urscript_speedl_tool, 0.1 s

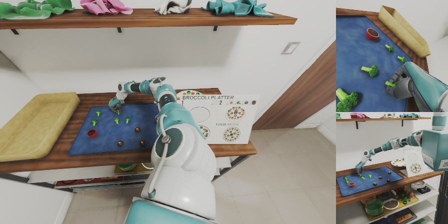R -366 619 553, 1 100 2, -99 1 -16, 0, tips 15 38 124, 16 58 126, 6 43 68, -10 40 60, -21 40 55. Base. Head -76 48. Camera 641, 0 75 67, 100 0 0

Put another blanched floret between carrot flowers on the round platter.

speedl(in_tool([-0.004, -0.026, -0.099, 0.00, 0.01, 0.17]), a=5)
rq_move(255)
set_thumb([0.000, 0.000, 0.000])
set_index([0.000, 0.000, 0.000])
set_middle([0.002, 0.001, -0.014])
set_ring([0.000, 0.005, -0.012])
set_little([0.000, 0.000, 0.000])
set_base([0.000, 0.000, 0.00])
set_head([0.00, 0.00])
